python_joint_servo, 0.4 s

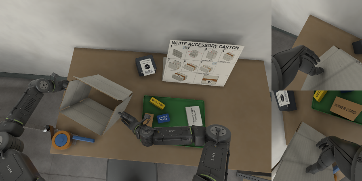R joints 52 37 -101 121 -3 -47 -129, 415 38 190, 54 84 -3, 19 -15 -97, 70, tips 13 -2 104, 18 80 105, 3 80 105, -11 81 102, -24 81 89. L joints 57 55 -73 67 106 -53 51, 568 307 176, -14 -82 -56, -67 -34 67, 18, tips 13 -21 106, 18 -52 105, 3 -52 105, -11 -52 102, -23 -54 92. Torso joints 827. Base. Camera 247 -39 1066, 32 0 -95, 0 -100 0
right.servo_j([0.909, 0.649, -1.757, 2.108, -0.049, -0.826, -2.259])
right.gripper.move(0.070)
right.move_thumb(0.013, -0.002, 0.104)
right.move_index(0.018, 0.080, 0.105)
right.move_middle(0.003, 0.080, 0.105)
right.move_ring(-0.011, 0.081, 0.102)
right.move_little(-0.024, 0.081, 0.089)
left.servo_j([0.995, 0.968, -1.280, 1.170, 1.855, -0.926, 0.894])
left.gripper.move(0.018)
left.move_thumb(0.013, -0.021, 0.106)
left.move_index(0.018, -0.052, 0.105)
left.move_middle(0.003, -0.052, 0.105)
left.move_ring(-0.011, -0.052, 0.102)
left.move_little(-0.023, -0.054, 0.092)
torso.move(0.827)
base.move(0.000, 0.000, 0.000)

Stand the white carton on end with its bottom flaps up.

right.servo_j([0.774, 0.699, -1.667, 2.162, -0.019, -0.795, -2.039])
right.gripper.move(0.071)
right.move_thumb(0.013, -0.003, 0.104)
right.move_middle(0.003, 0.081, 0.105)
right.move_little(-0.023, 0.081, 0.089)
left.servo_j([1.017, 0.851, -1.281, 1.118, 1.836, -0.995, 0.804])
left.gripper.move(0.012)
left.move_thumb(0.012, -0.026, 0.105)
left.move_index(0.018, -0.052, 0.106)
